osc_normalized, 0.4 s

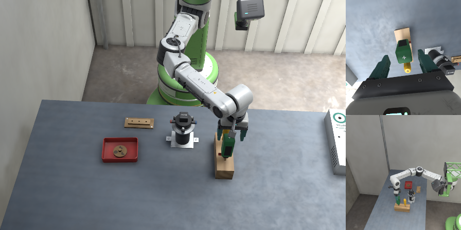R 907 147 1096, 0 0 -100, 1 -100 0, 76. Base. Camera 1807 -57 2344, -62 -1 -78, -4 100 2

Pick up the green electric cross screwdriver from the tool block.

[-0.002, 0.000, -0.132, 0.000, 0.000, 0.000, -0.61, 0.000, 0.000, 0.000]
